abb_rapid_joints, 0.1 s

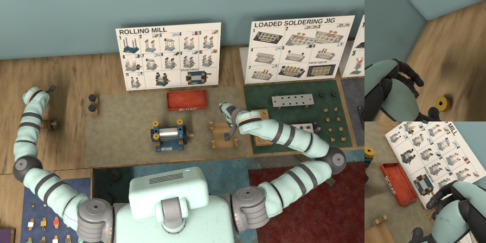R joints 50 83 -28 139 97 -88 75, 412 -218 211, -1 -1 -100, 93 36 -1, 23, tips 13 15 90, 13 64 92, 5 37 62. L joints 58 67 -55 60 70 -76 97, 599 561 52, 0 0 -100, -51 -86 0, 25, tips 14 -13 91, 13 -65 91, 6 -37 62. Torso joints 226. Base. Camera 19 -16 1364, 32 -3 -95, -8 -100 1
T_ROB_R: MoveAbsJ [50.5,82.6,-27.7,139.1,96.6,-88.4,74.9], vmax, fine, tool0;
T_ROB_R: g_MoveTo 22.8;
T_ROB_R: Set_thumb [13.5,15.0,90.4];
T_ROB_R: Set_index [13.3,64.0,91.8];
T_ROB_R: Set_middle [5.4,36.8,62.2];
T_ROB_L: MoveAbsJ [58.4,67.1,-55.1,59.9,69.9,-76.4,96.6], vmax, fine, tool0;
T_ROB_L: g_MoveTo 25.3;
T_ROB_L: Set_thumb [13.5,-13.2,90.6];
T_ROB_L: Set_index [13.4,-65.4,91.5];
T_ROB_L: Set_middle [5.5,-36.8,62.1];
Set_torso [225.6];
Set_base [0.0,0.0,0.0];

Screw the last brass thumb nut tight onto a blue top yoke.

T_ROB_R: MoveAbsJ [50.2,82.4,-27.9,139.0,96.2,-88.4,74.9], vmax, fine, tool0;
T_ROB_R: g_MoveTo 22.7;
T_ROB_R: Set_index [13.8,64.3,92.5];
T_ROB_R: Set_middle [5.4,37.1,61.3];
T_ROB_L: MoveAbsJ [58.3,66.5,-57.0,58.4,69.5,-73.9,96.2], vmax, fine, tool0;
T_ROB_L: g_MoveTo 25.2;
T_ROB_L: Set_thumb [13.5,-13.1,90.6];
T_ROB_L: Set_index [13.5,-65.5,91.5];
T_ROB_L: Set_middle [5.6,-37.1,61.3];
Set_torso [227.2];
Set_base [0.0,-0.1,0.0];
